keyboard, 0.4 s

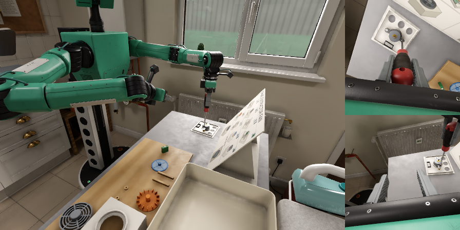R -38 291 719, 39 46 80, 90 -1 -44, 56. L 187 345 797, 0 100 0, -14 0 -99, 33. Base. Camera 525, 1 47 88, 100 -3 0

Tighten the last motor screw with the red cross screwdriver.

L> w2 e47 x33
